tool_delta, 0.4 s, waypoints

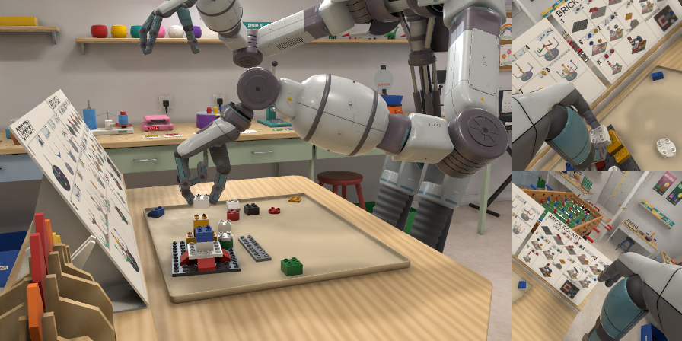R -247 -38 1478, 0 100 0, -90 0 -43, 119, tips 21 -14 152, 30 130 154, 6 130 155. L -114 273 973, 0 100 1, 100 0 4, 13, tips 21 -35 152, 24 -80 155, 9 -56 79. Camera 390, 0 22 98, 100 1 0

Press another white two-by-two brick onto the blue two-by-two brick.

R500500500t500500500m500500500 L431506496500499482487t503478494i503523493m500500500
